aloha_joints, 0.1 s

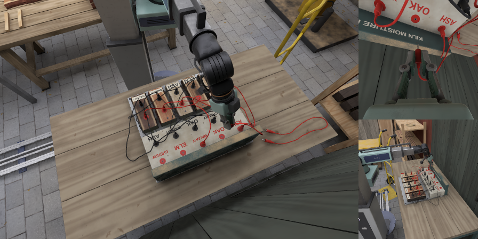R joints 81 94 77 77 14 -71 -32, 212 -682 1020, 28 -34 -90, 77 64 0, 12. Torso joints 696. Base. Camera 14 -905 1606, 5 41 -91, 99 -13 -1
[1.411, 1.633, 0.077, 0.077, 0.242, -1.244, -0.563, 0.12, 0.696, 0.000, 0.000, 0.000]

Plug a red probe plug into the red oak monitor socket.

[1.414, 1.509, 0.061, 0.061, 0.259, -0.978, -0.487, 0.00, 0.696, 0.000, 0.000, 0.000]
